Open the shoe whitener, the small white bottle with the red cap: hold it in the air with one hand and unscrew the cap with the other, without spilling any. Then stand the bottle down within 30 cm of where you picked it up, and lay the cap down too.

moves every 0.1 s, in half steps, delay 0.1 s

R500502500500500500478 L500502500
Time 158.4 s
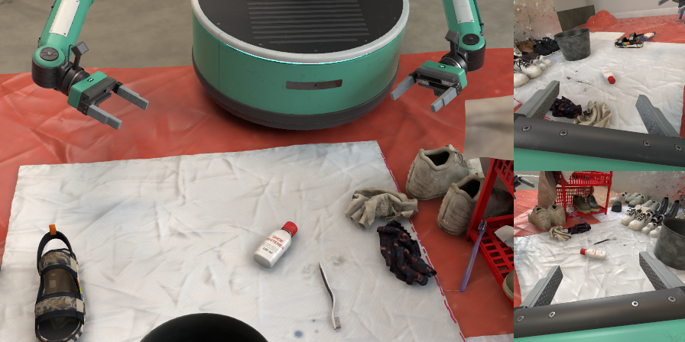C544 R441767561588524458465471411110e404741675 L597776591429517431438531572110e636755720

R508506497499500504500
R519510495496500511500
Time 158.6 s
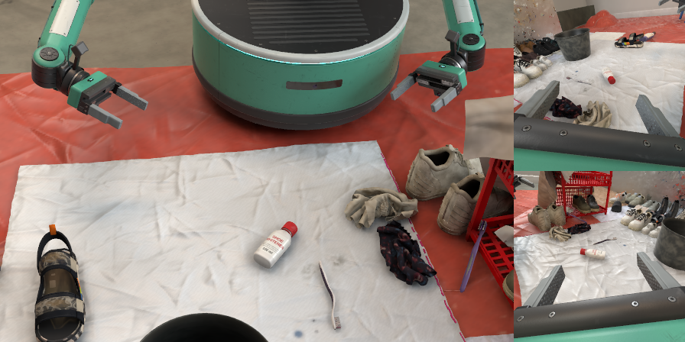C544 R442767561588524458465471411093e404741675 L597776591429517431438531572110e636755720

R541520490489500524500
R564530484485500537500
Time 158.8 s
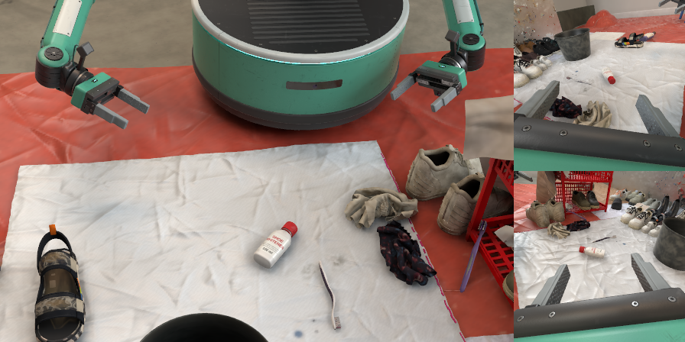C544 R446769559585530457468465412088e404742675 L597776591429517431438531572110e636755720

R588540479481498549500
R603548474479494560500
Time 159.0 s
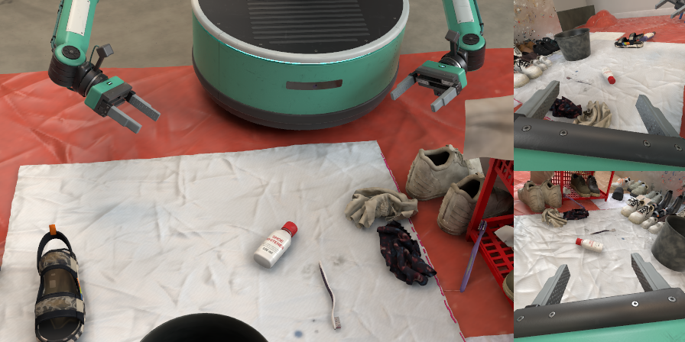C544 R452772558581538456473458414088e404741674 L597776591429517431438531572110e636755720

R607554474479490566500e486490449
R607554474480488568500e504506435 L502504498
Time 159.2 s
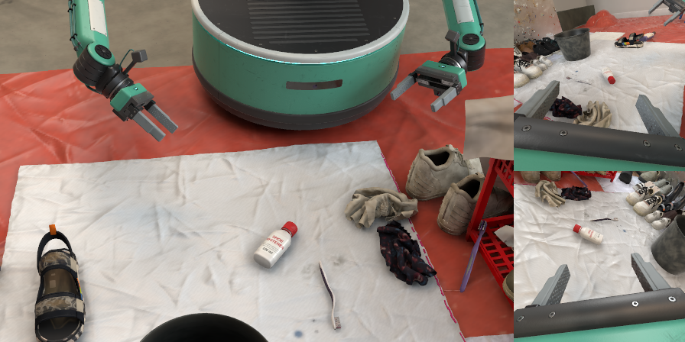C544 R463777555572552454486446417088e403741671 L597776591429517431438531572110e636755720

R608556476484484567500e534532426
R610558476486480567500e563552420
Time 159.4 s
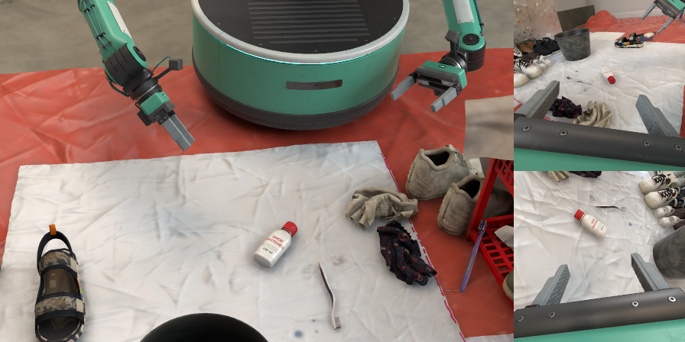C544 R474782552560565454504439421088e403741664 L597776590429517431438531572110e636755720

R603560474490480566500 L500502500
R601560475494478566500
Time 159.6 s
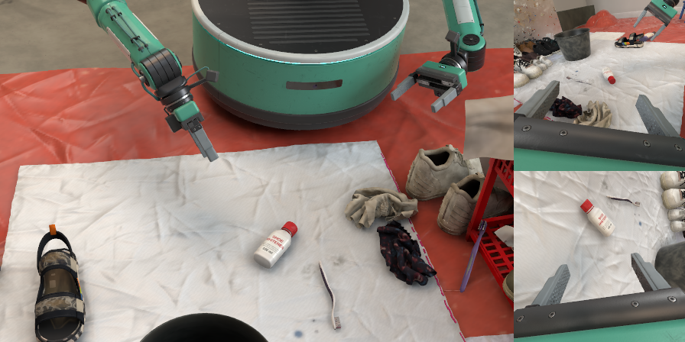C544 R486788550547576455525440424088e410747656 L597776590429517431438531572110e636755720

R601562475500474565500
R603564474503472564500
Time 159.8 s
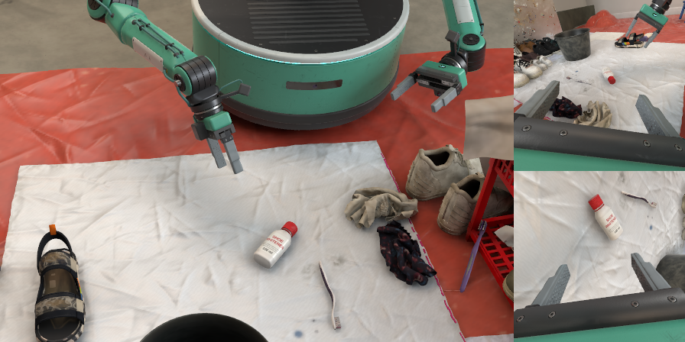C544 R496795547531585457544447428088e420753646 L597776590429517431438531572110e636755720

R600564477505472562500
R600564479509470559500
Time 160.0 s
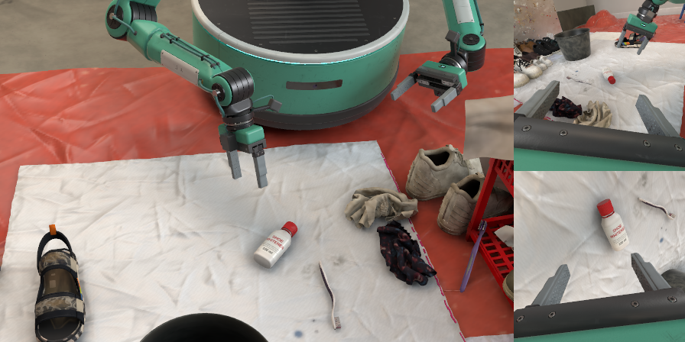C544 R507801544515591461562460432088e432757635 L597776590429517431438531572110e636755720

R590558481512472553500
R579552484513476545500
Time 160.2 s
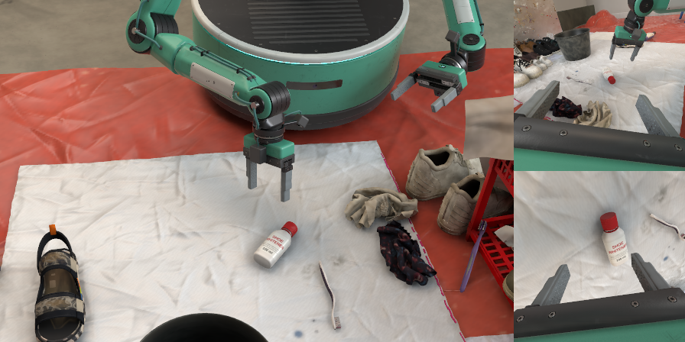C544 R518807542499594465576478439088e445758625 L597776590429517431438531572110e636755720

R557540489511484533500e585486447
R537526492507490521500
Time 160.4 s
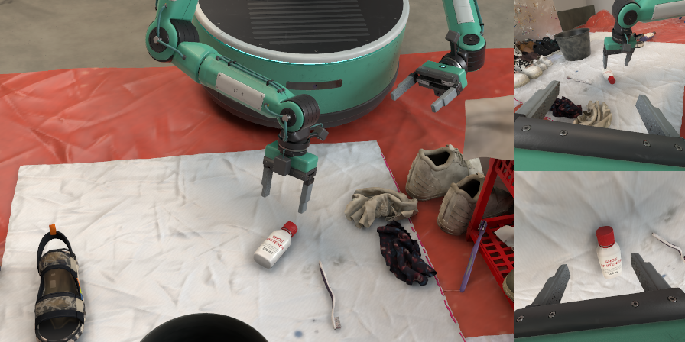C544 R525812540487594469583493444088e458758617 L597776590429517431438531572110e636755720

R518514495503494510500
hold
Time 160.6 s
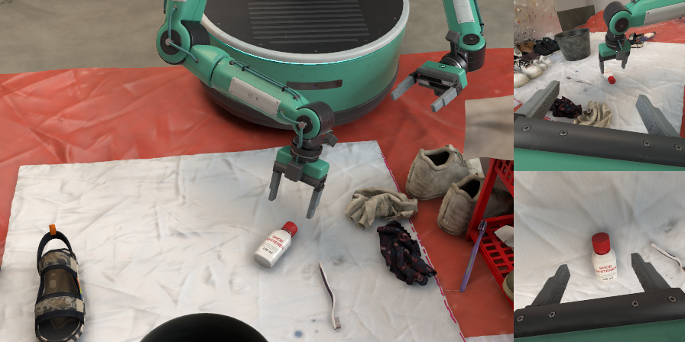C544 R529814539482594471585500447088e466756612 L597776590429517431438531572110e636755720

R502504500502500500500
hold
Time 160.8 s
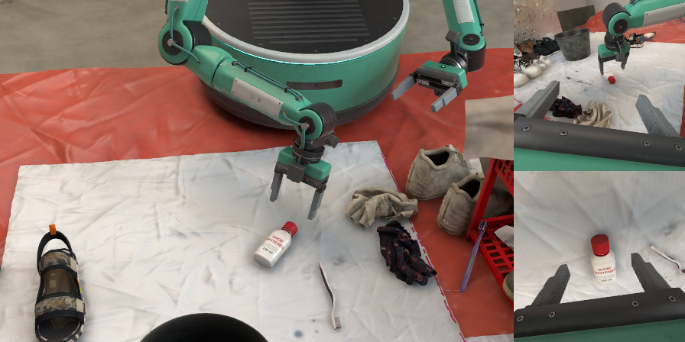C544 R529814539482594471585500447088e466756612 L597776591429517431438531572110e636755720

hold
hold
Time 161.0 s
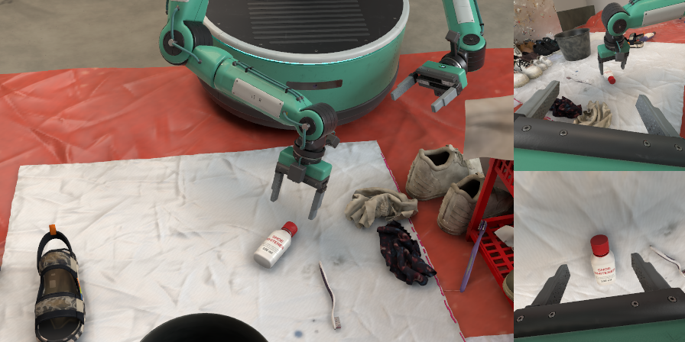C544 R529814539482594471585500447088e466756612 L597776590429517431438531572110e636755720

hold
R500504500
R498506500
hold
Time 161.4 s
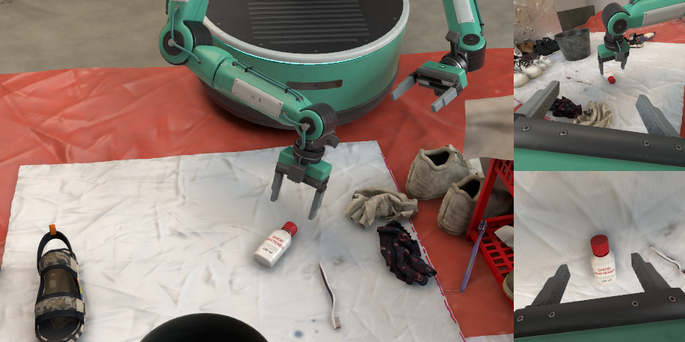C544 R529814539482594471585500447088e466756612 L597776590429517431438531572110e636755720

R500506500
hold
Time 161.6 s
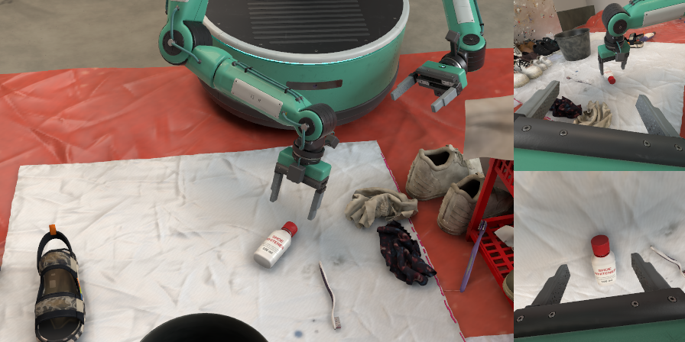C544 R529815539482594471585500447088e466756612 L597776590429517431438531572110e636755720

hold
R489512479500500500484
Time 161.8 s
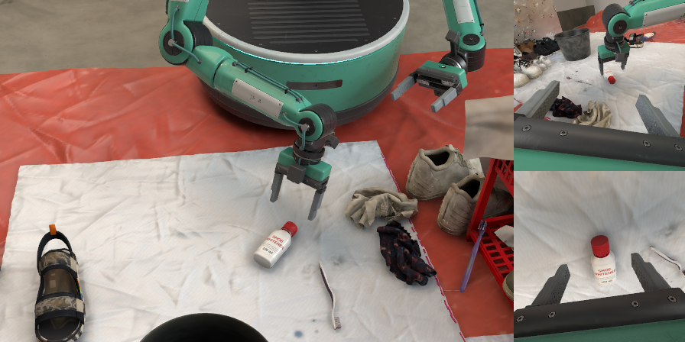C544 R529815539482594471585500447088e466756612 L597776590429517431438531572110e636755720

R478522459500502500500
R467538438
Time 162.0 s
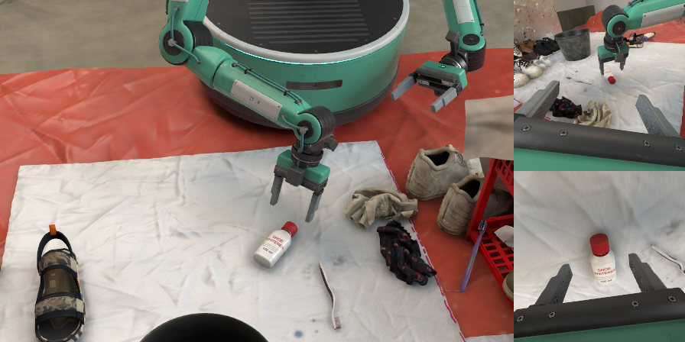C544 R527816537482594471585500447072e466756611 L597776590429517431438531572110e636755720

R461550431500504500500
R462556437
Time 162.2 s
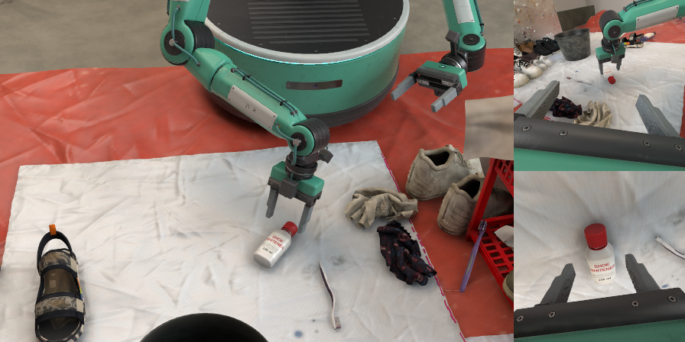C544 R523820530481594472584500446072e467754609 L597776590429517431438531572110e636755720

R471554452
R481546468
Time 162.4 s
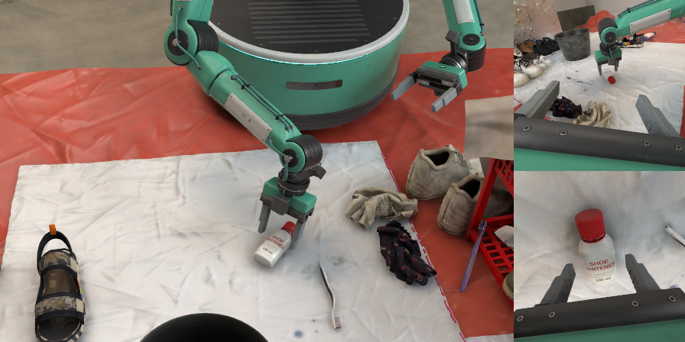C544 R520826524481594472583501445072e470753607 L597776590429517431438531572110e636755720

R489532479
R494522487
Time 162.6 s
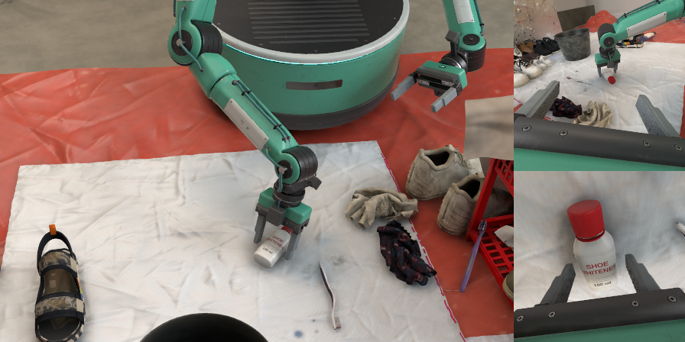C544 R518830521481594472584500445072e472752605 L597776590429517431438531572110e636755720

R497514492
R500508498
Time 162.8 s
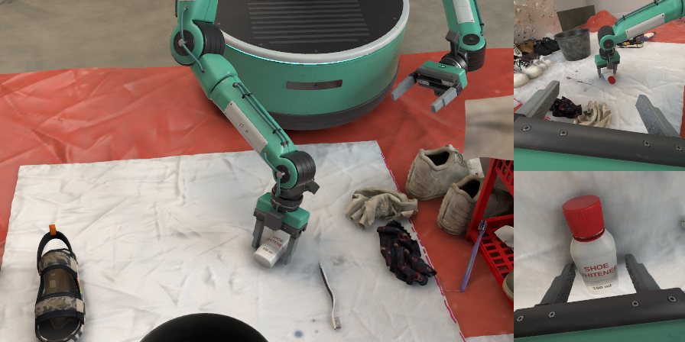C544 R517832520481594472583500445072e473751604 L597776590429517431438531572110e636755720

hold
hold
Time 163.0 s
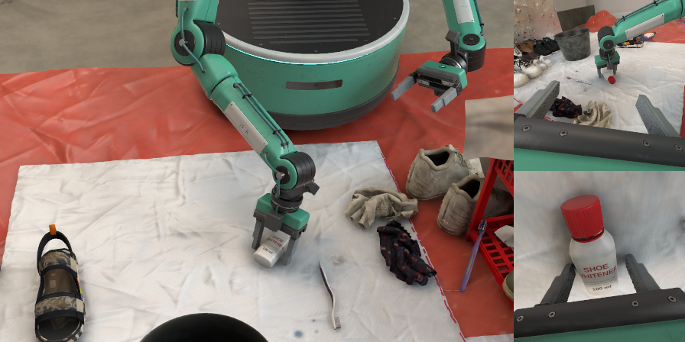C544 R517832520481594472583500445072e474751604 L597776590429517431438531572110e636755720

R500502500500500500471
hold
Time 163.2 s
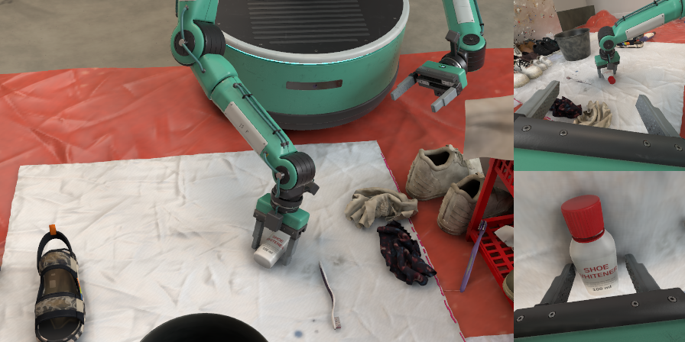C544 R517832520481594472584500445070e474751604 L597776590429517431438531572110e636755720

hold
hold
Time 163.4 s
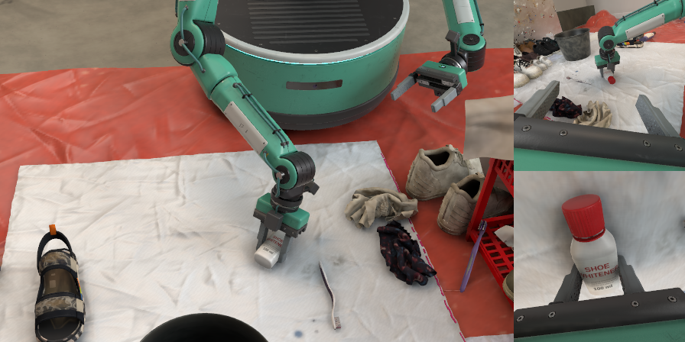C544 R517832520481594472584500445047e473751604 L597776590429517431438531572110e636755720

hold
R500504500500500500495
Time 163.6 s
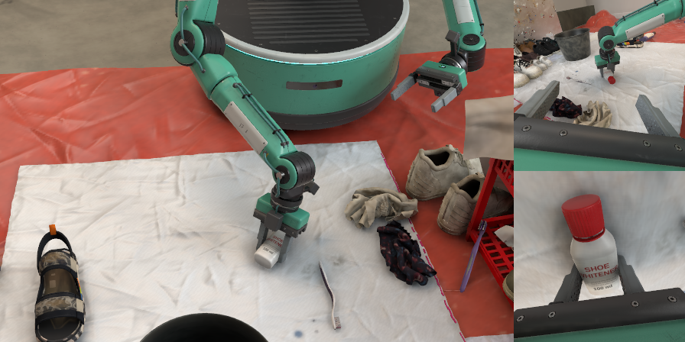C544 R517832520481594472584500445047e473751604 L597776590429517431438531572110e636755720

hold
hold
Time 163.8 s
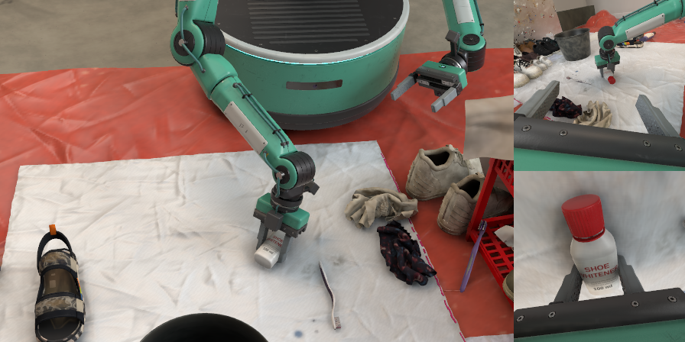C544 R517832520481594472583500445047e473751604 L597776590429517431438531572110e636755720

R500490500 L495500497495502491460
R502472500500502498500e475498498 L489496494487504480460
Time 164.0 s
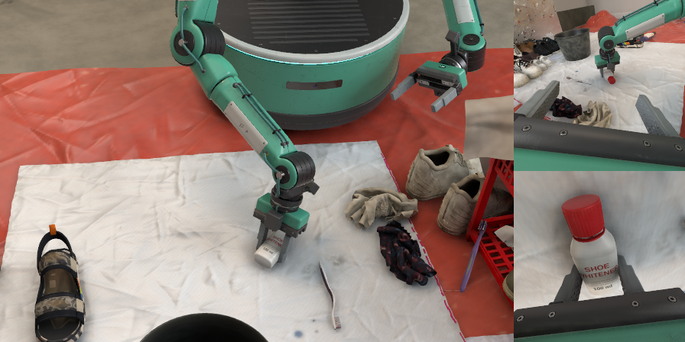C544 R517832520481594472583500445047e473751604 L597776590429517431438532572110e636755720

R506446497495508491500 L478490487476510463460
R508428499487516482500 L469488482466516446475
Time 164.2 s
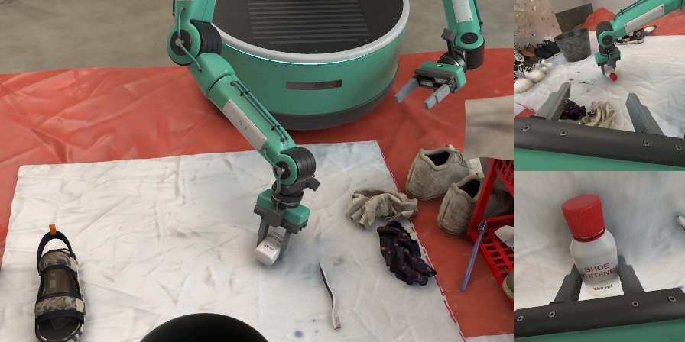C544 R517828520482594471583499444047e472751604 L595775590430520432443542571069e636755719

R510434501484524472500 L464484477455522432500
R510450501483530466500 L460482474450528424500
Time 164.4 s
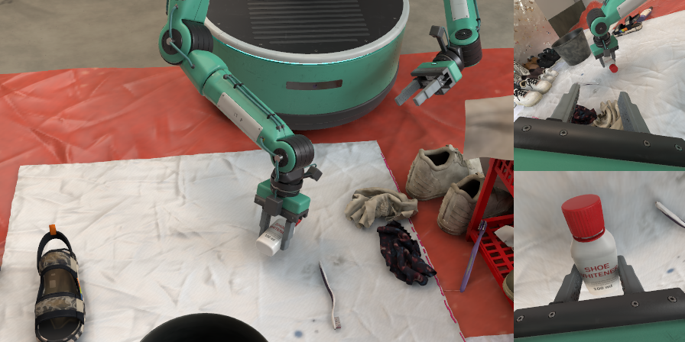C544 R518819520487593467578489439047e467752606 L592774588430525433458562566055e638755717

R512462500482530462500 L459482470450532421500
R514466500482530460500 L457484468450534421500
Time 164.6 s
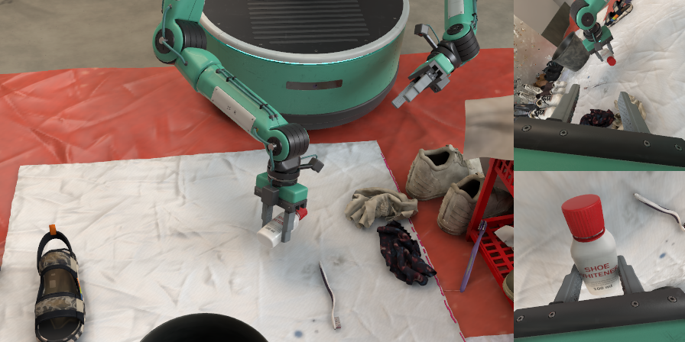C544 R520813520498592460566472430047e461755612 L586771584432534435494585552055e644756710

R514472500484530460500e474520542 L459488470450538424500
R514474502486530460500 L459488468450542424500
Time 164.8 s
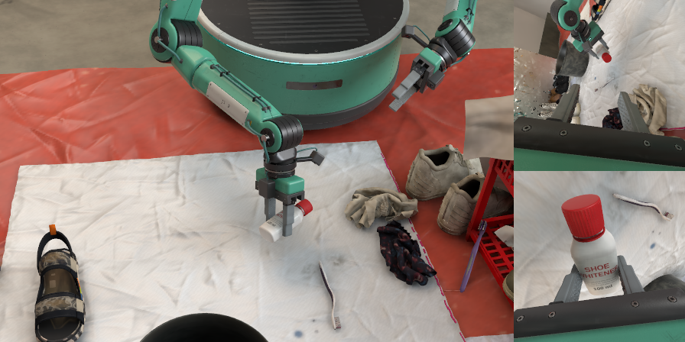C544 R521811520504590456557462427047e460757614 L583770582433539437516591539055e645756707

R517476504490526457500 L460490465452546424500
R517480506492526457500 L460490465455548426500
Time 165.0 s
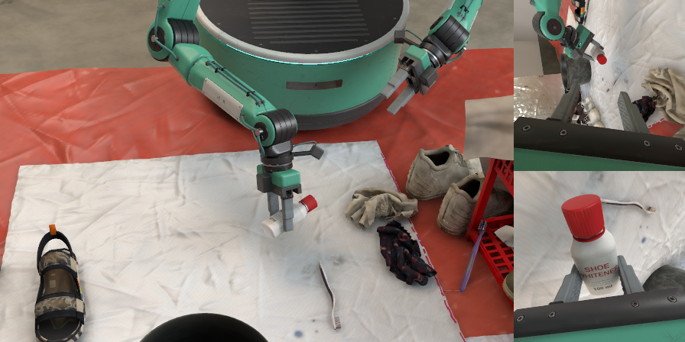C544 R523808520512586451542451424047e458759618 L578768578435546439545587517055e649756699

R517482506492526457500 L462492465455552428500e530492403
R519484505493526455500 L462494463455554430500
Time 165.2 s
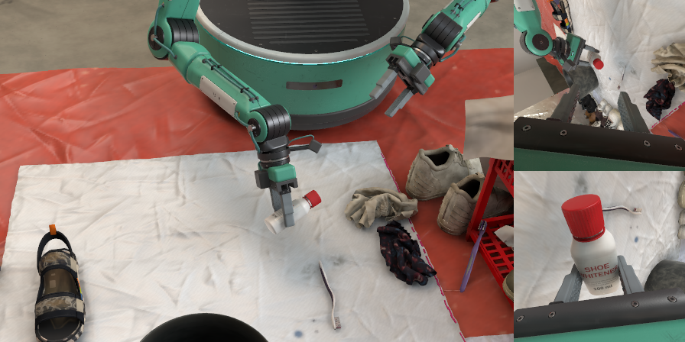C544 R524805521521582446526443422047e458761624 L574767575438553442568573493055e652756689

R519486505495524454500 L464498463457558432500
R519490507497522454500 L464498461460560433500
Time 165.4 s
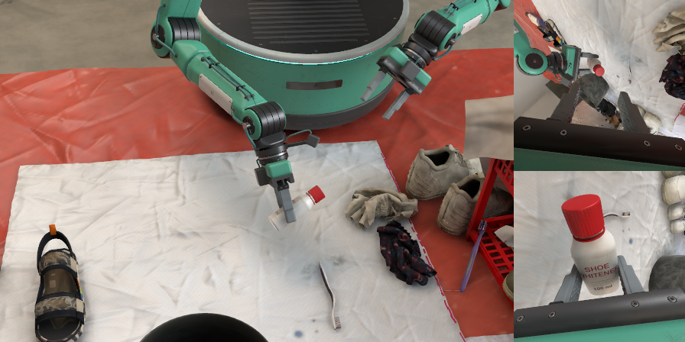C544 R527803522531575441505437423047e459765631 L569767570441560446581544461055e656754672

R517492508499520454500e505516546 L464498459462564433500
R519492507501520451500e504514542 L464500459462566435500
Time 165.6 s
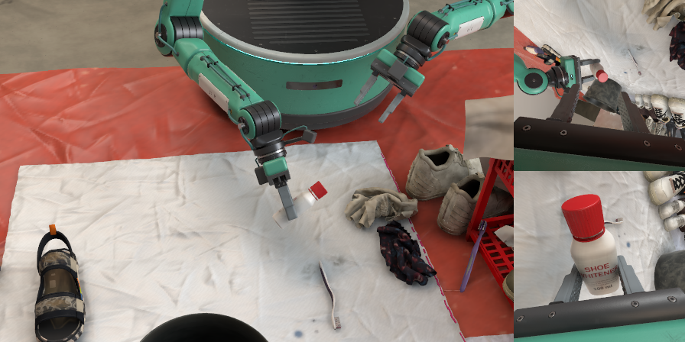C544 R529802522539568438489437423047e460766636 L565766566445566449577517438055e658751659

R519494507503518451500 L464502459465570439500
R520498509503516451500 L466504459467572440500
